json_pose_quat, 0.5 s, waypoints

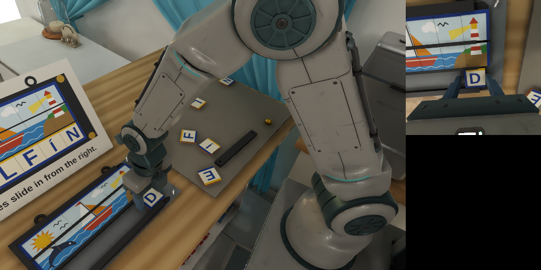R 446 93 24, 1 0 -100, -12 -99 0, 57. Camera 189 395 626, 29 -66 -70, -87 -48 9
{"arm": {"position": [0.446, 0.093, 0.024], "rotation": [0.002, 0.998, -0.062, 0.003], "gripper": 0.057}}

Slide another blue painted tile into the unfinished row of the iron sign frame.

{"arm": {"position": [0.434, 0.074, 0.060], "rotation": [0.001, 0.999, 0.038, 0.005], "gripper": 0.062}}
